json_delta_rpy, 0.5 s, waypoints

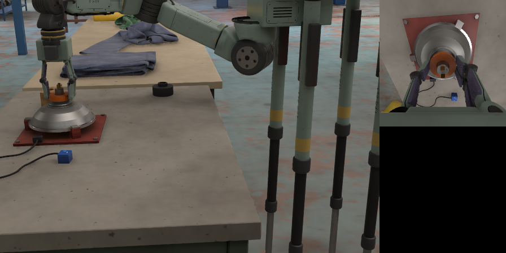R 795 95 115, 0 0 -100, -99 12 0, 56. Base. Camera 584 1474 484, -10 -94 -33, -99 11 -2

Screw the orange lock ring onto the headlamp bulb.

{"arm": {"position": {"x": 0.0, "y": 0.1, "z": -0.5}, "rotation": {"roll": 0.1, "pitch": 0.0, "yaw": -17.7}, "grip": 0.55}, "base": {"forward": -0.2, "left": 0.2, "turn_left": 0.0}}
